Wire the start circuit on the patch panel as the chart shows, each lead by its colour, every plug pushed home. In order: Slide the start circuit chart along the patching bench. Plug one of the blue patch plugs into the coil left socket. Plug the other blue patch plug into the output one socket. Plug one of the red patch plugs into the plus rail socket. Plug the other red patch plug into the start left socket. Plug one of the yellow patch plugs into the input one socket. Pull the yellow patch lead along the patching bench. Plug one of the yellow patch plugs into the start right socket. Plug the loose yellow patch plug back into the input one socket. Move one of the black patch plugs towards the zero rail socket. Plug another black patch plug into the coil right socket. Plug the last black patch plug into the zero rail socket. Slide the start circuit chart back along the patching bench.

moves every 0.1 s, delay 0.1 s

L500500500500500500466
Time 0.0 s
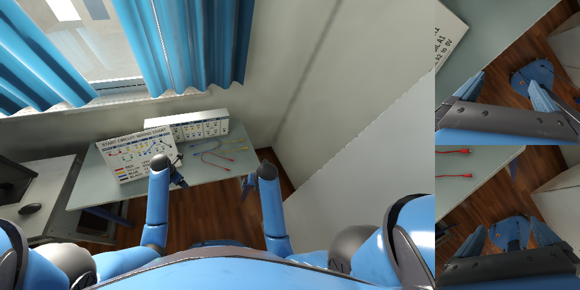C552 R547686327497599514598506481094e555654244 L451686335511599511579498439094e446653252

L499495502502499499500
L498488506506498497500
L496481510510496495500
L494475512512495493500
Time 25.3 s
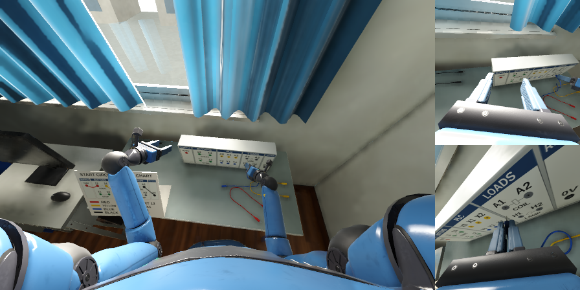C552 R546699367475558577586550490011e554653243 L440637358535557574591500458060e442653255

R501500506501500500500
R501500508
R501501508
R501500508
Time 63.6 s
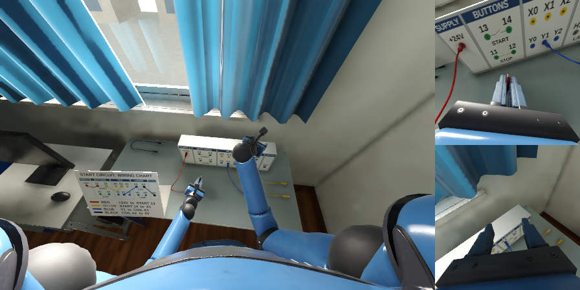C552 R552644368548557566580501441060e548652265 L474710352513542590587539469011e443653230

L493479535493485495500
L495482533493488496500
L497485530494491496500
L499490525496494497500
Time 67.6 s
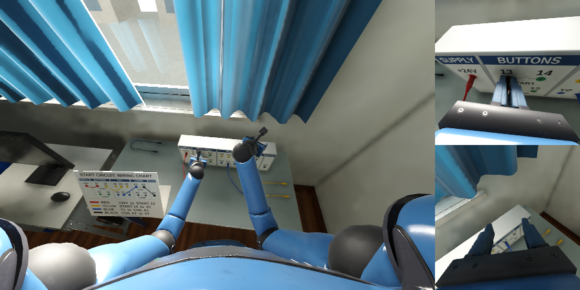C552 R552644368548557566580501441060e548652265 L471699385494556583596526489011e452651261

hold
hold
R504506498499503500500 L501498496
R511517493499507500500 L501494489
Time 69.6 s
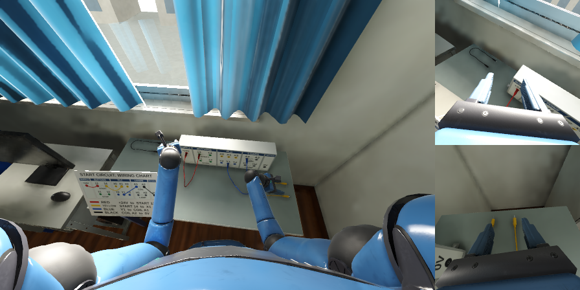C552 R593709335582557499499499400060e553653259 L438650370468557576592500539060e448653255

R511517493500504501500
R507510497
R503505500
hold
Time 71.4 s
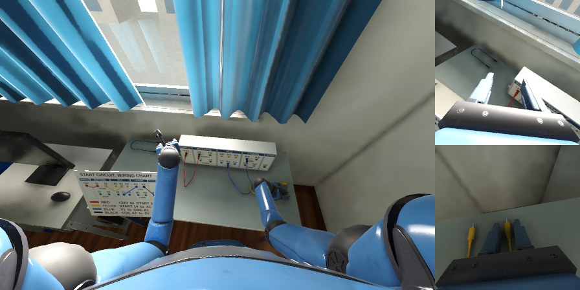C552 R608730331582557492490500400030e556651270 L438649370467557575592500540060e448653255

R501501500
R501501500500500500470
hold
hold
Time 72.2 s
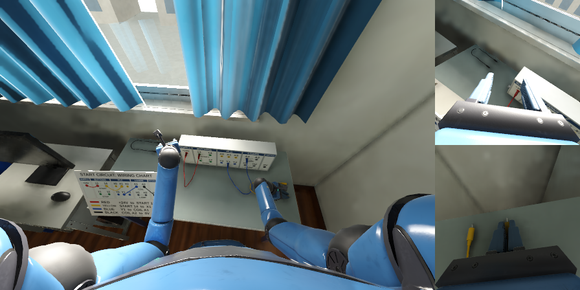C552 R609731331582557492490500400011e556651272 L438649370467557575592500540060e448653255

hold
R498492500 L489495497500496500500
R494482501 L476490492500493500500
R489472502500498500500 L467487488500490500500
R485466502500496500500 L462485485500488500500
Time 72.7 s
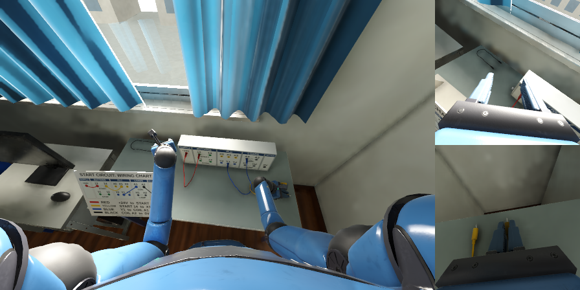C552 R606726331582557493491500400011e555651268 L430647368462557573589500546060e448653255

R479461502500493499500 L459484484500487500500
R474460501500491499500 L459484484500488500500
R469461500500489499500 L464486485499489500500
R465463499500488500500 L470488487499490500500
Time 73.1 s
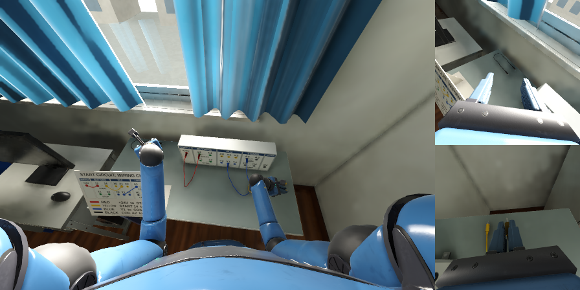C552 R597709332582557502503501400011e554653256 L413640361450557565579499561060e446652257

R462466498500487500500 L479491491500493500500
R460469497500486499500 L488495495500496500500
R457471495500486499500 L495498497500498500500
R456474495499486500500 L498499499
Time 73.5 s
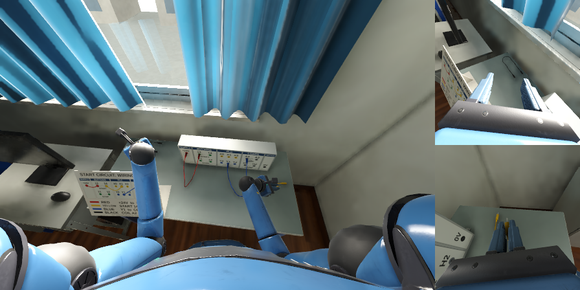C552 R580694331580557519523501403011e555654245 L405637358445558560573499568060e445652260

R455477495499486500500
R453479495500485500500
R452481495500485500500
R451483495500484500500
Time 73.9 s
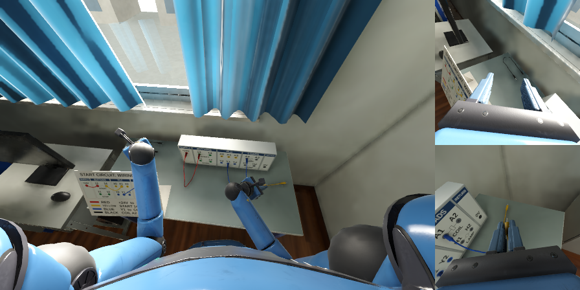C552 R559684329574557536544500410011e559653241 L405637358444558560573499568060e445652260

R450485497500483500500
R450488498500483500500
R450492500500483500500
R451495502500482500500
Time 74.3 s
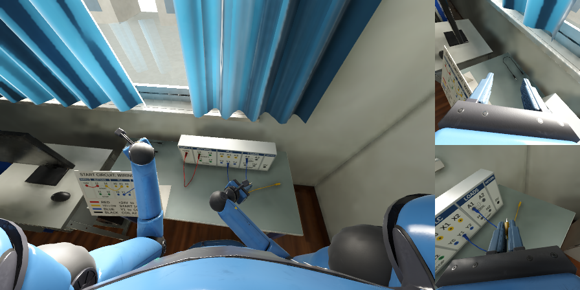C552 R538678327563556554565500424011e560653243 L405637358444558560573499568060e445652260

R454498505500482501500
R458501509499482501500
R463506514499482500500
R468510519500481500500
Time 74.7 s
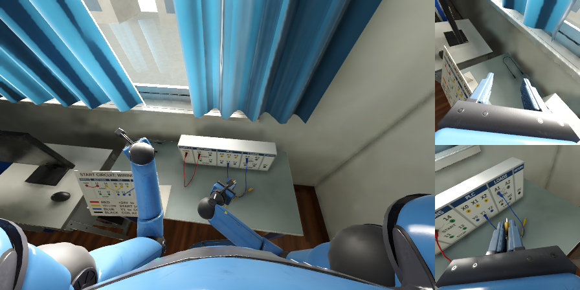C552 R519678330547557568583500443011e558654246 L405637358444558560573499568060e445652260

R475514526500481500500
R483518532500482500500
R492522537500483501500
R500524540500484501500
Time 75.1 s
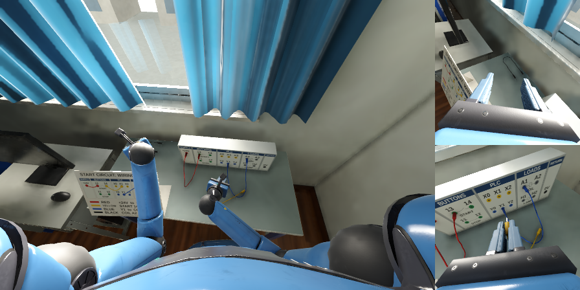C552 R509685342527557577595499467011e556654247 L405637358444558560573499568060e445652260

R507524541501487500500
R513523540501489500500
R515520537500492501500
R515515534500495501500
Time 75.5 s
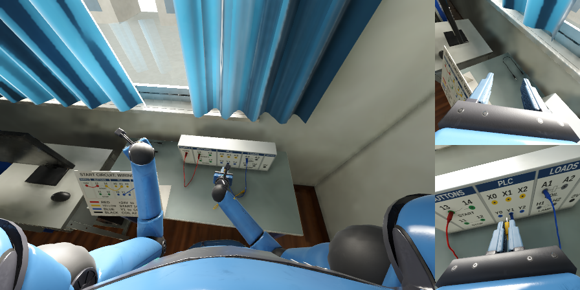C552 R513695360512557581599500485011e554654248 L405637358444558560573499568060e445652260

R512510528501497500500
R508505521501498500500
R504502513
R502500508
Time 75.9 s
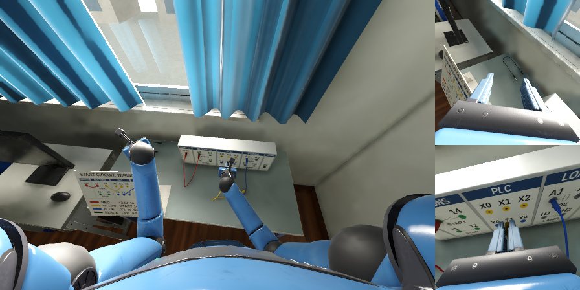C552 R517699371508556582599500490011e551653253 L405637357444558560573499568060e445652260

hold
hold
hold
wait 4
R500500505
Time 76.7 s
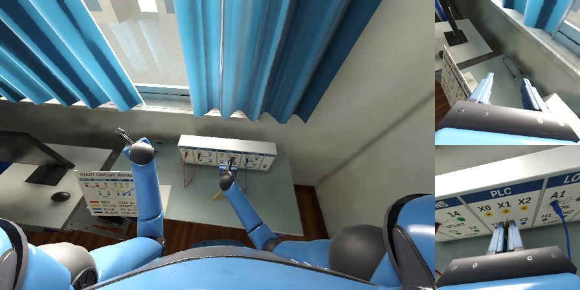C552 R517699372509556582599500489011e551653255 L405637358444558560573499568060e445652260

R501500510499501500500
R501499510
R501500508
R501500507
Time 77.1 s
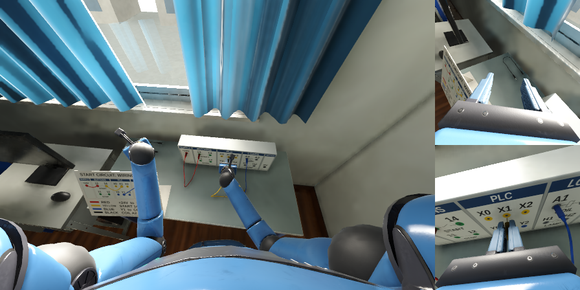C552 R518699375509557581599500489011e549653258 L405637358444558560573499568060e445652260

R501499507
R501499507
R501500508
R501500509
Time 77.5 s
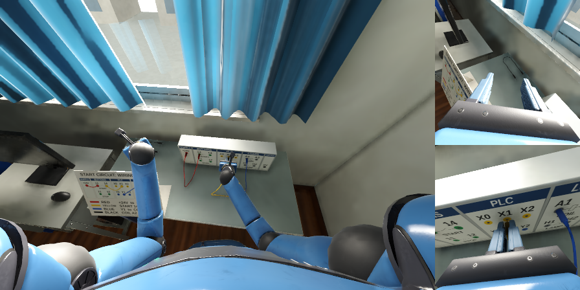C552 R518699379509557581599500489011e548653260 L405637358444558560573499568060e445652260

R501500510
R501500511
R502500512
R501500510
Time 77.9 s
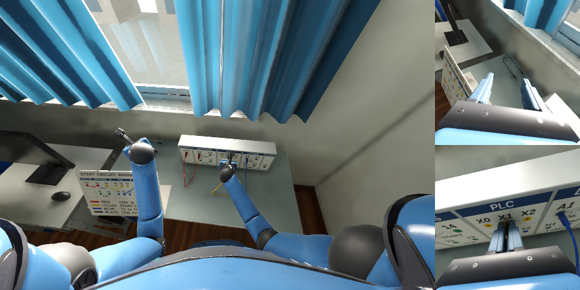C551 R518699381509558581599500489011e548652263 L405637358444558560573499568060e445652261

hold
R500500503
R500500499
R500500498
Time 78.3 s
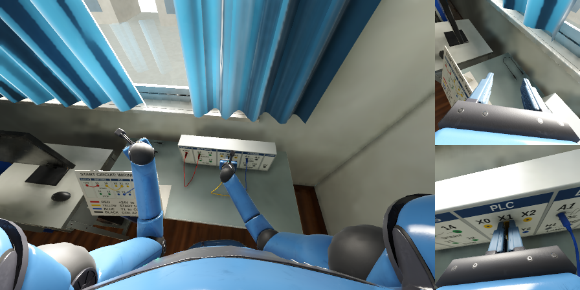C552 R518699381509558581599500489011e548652263 L405637358444558560573499568060e445652260

hold
hold
R500500499500500500519
hold
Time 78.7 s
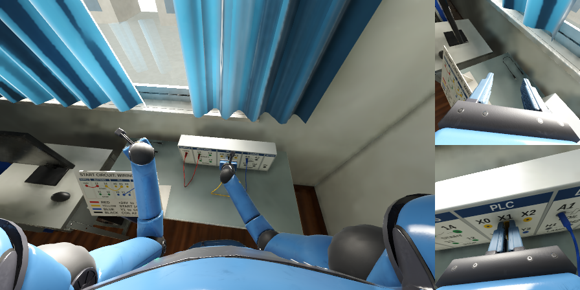C552 R518699380509557582599500489011e548652262 L405637358444558560573499568060e445652260

hold
hold
hold
hold
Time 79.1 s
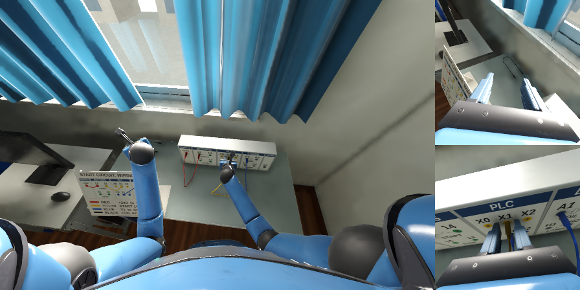C552 R518699380509557582599500489030e548652261 L405637358444558560573499568060e445652260

R500499498
R499495492
R498491485500500500530
R500486480
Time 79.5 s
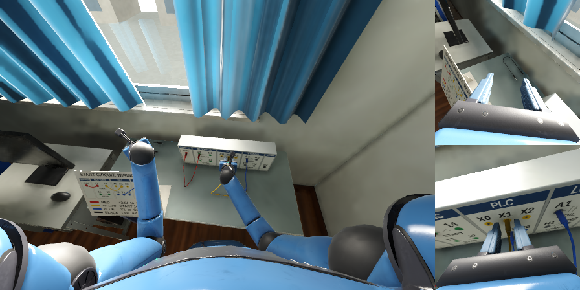C552 R518698377509557581599500489030e549653260 L405637357444558560573499568060e445652259

R505483479500501500500
R513479483500503500500
R522477488500506500500
R533475495500508500500
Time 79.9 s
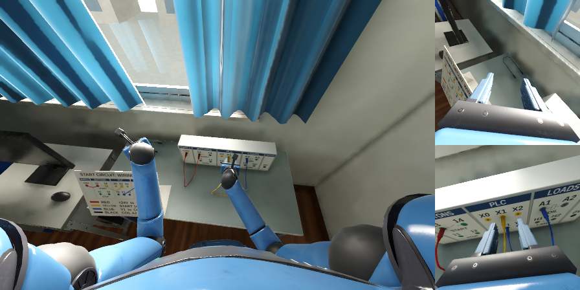C552 R522689370512557581599500486050e552654252 L405637358444558560573499568060e445652260

R542473500500509500500
R546471502500510499500
R546471501500511499500
R547470501500511500500
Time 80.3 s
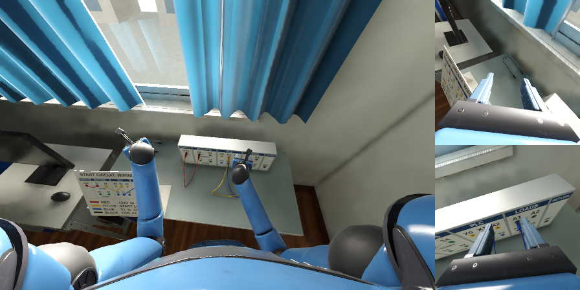C552 R542676369524557578595500470060e554654248 L405637358444558560573499568060e445652260

R547470501500511500500
R547471502500511499500
R547471502500511499500
R547470502500511500500
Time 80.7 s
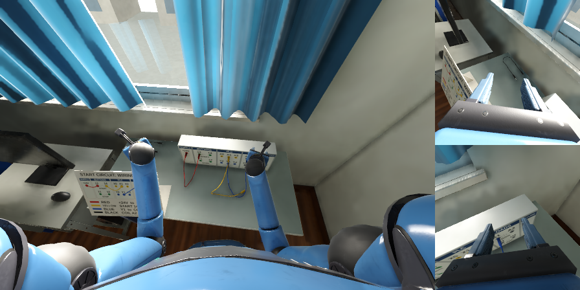C552 R561665370535558574590500457060e554654250 L405637358444558560573499568060e445652260

R545471501500511500500
R540474501500510499500
R534479500500508499500
R524485500500505500500
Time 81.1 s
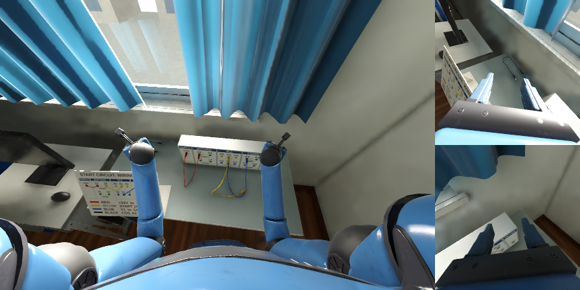C552 R579653370545558568583500444060e554653257 L405637358444558560573499568060e445652260

R515490500500503500500
R507494500
hold
hold
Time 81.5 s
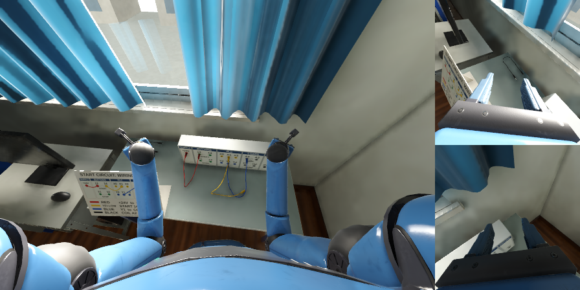C552 R585649370548558566581500441060e555653261 L405637358444558560573499568060e445652260

R500500500500501500500 L508507498502502504500
L516514497504504509500
L522517497505507511500
L526519496505509512500
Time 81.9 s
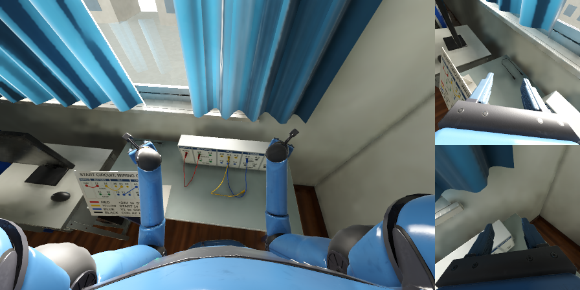C552 R585649370549558566580500441060e555653261 L410641357442551564576503565060e446653253

L527520495505511513500
L527520496506512513500
R499500500 L527520496506513512500
L527520496505514511500
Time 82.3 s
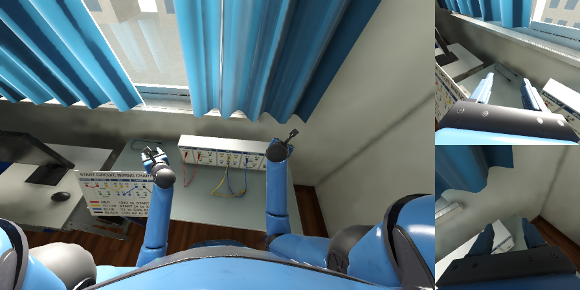C552 R585649370549558566580500441060e555653261 L421650355446534577584514553060e446653236

L526519496504515511500
L527519496504515510500
L527520496504516509500
L528520496503517508500
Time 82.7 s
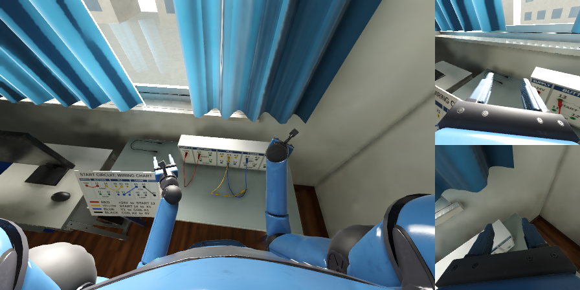C552 R585649370549558566580500441060e555653261 L433658354460521589590525535060e444652224

L528520496503517507500
L528520496503517507500
L529521495502518506500
L529521494501518505500
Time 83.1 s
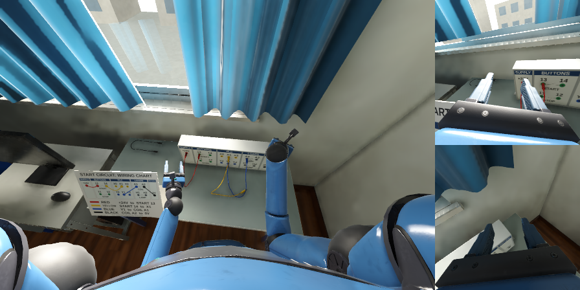C552 R585649370549558566580500441060e555653261 L446667352482514597593535512060e442650217

L529520494500518504500
L530521494499518503500
L530522494499518503500
L530522493498519503500
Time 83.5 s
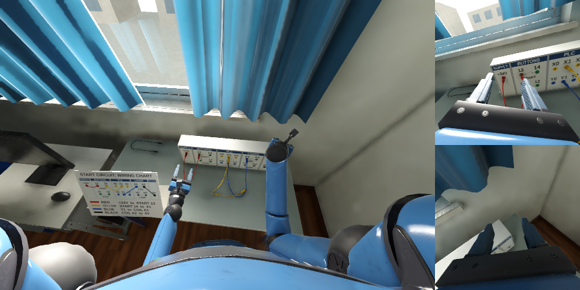C552 R585649370549558566580500441060e555653261 L459677349508514599590540487060e442649214

L529521493498518502500
L529522493497518501500
L528521493496518501500
L527521493495518502500
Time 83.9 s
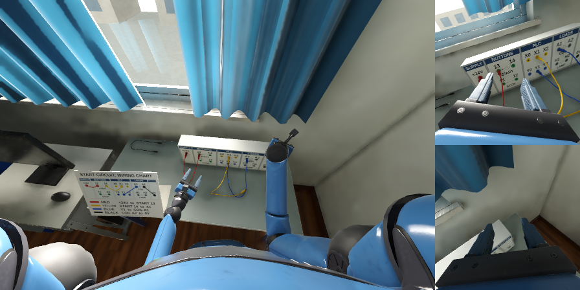C552 R585649370549558566580500441060e555653261 L473687346537519591581542458060e444650217

L527520493494518502500
L526519492493518501500
L524518493493518501500
L523519493493517502500
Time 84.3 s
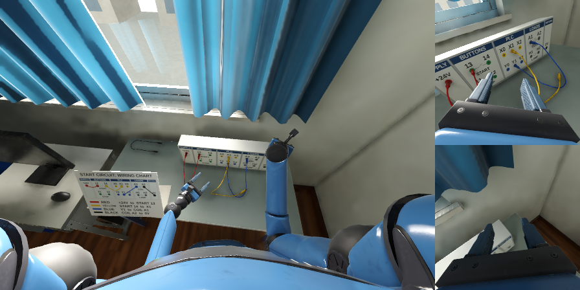C552 R585649370549558566580500441060e555653261 L484695343557527578567539437060e445651222

L523518493492517502500
L522517492492517502500
L521516492492516503500
L520516492491516503500
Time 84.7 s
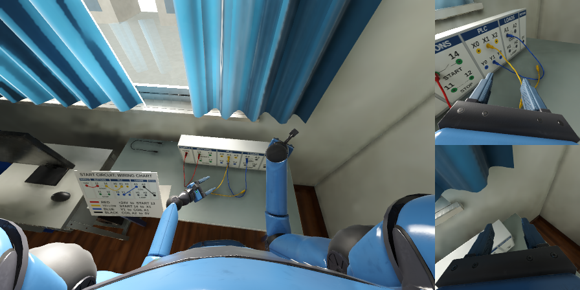C552 R585649370549558566580500441060e555653261 L494703340573536557548532418060e446653230

L519516493490516503500
L518515493490516503500
L517514493490515504500
L516514493490515504500
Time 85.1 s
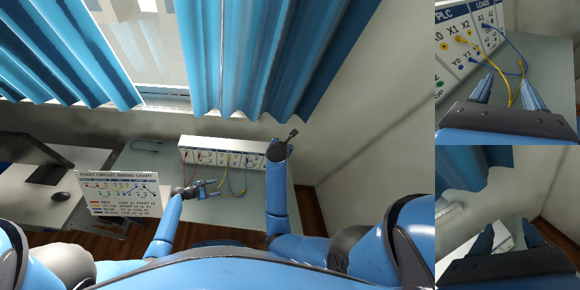C552 R585649370549558566580500441060e555653261 L502710336582547532525521406060e447654242

L515513493490515504500
L513512493490513504500
L512511494490511504500
L510509495492509504500
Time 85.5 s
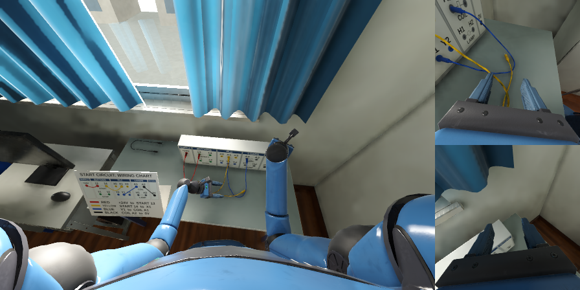C552 R585649370549558566580500441060e555653261 L508716333584554507504507400060e448653255

L506506497495506503500
L504504498
L502501499499501500500
hold
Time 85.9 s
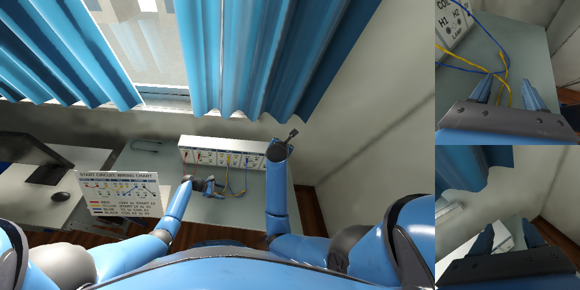C552 R585649370549558566580500441060e555653261 L511718332582557497497500400060e450651262

hold
hold
hold
L500500500
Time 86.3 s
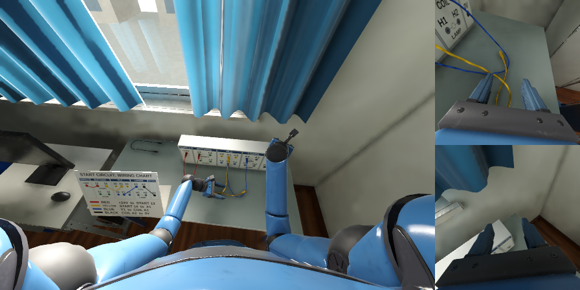C552 R585649370549558566580500441060e555653261 L511718332582557497496500400060e450651262

hold
hold
L505506501500500500470
L511512502
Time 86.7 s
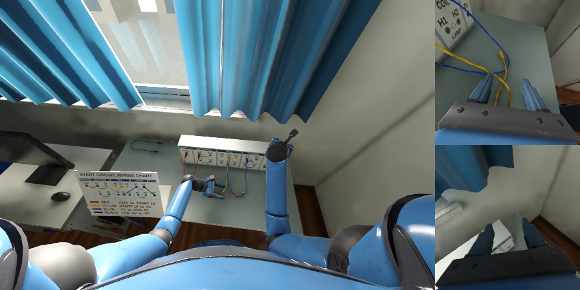C552 R585649370549558566580500441060e555653261 L511718332582557497496500400060e450651263

L514516502
L515518503
L514518502
L511516501
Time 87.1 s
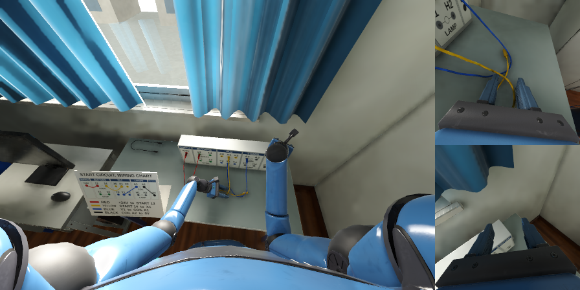C552 R585649370549558566580500441060e555653261 L517726333582557497496500400032e453649269

L506512500
L502509500
L500506500
L500504500
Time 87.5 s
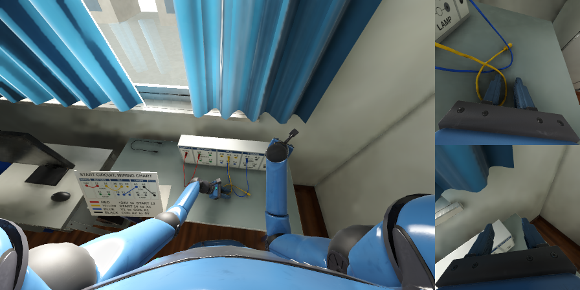C552 R585649370549558566580500441060e555653261 L520731334582557497496500400030e456647275

hold
L500504500500500501470
hold
hold
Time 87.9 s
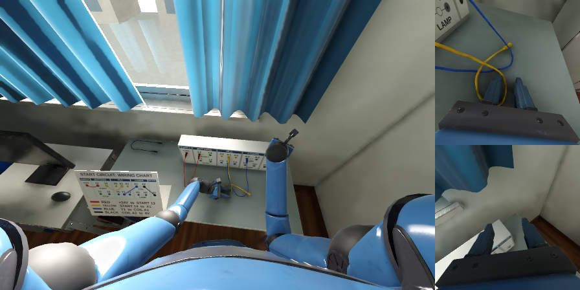C552 R585649370549558566580500441060e555653262 L520731334582557497496500400030e456646277

hold
hold
hold
hold
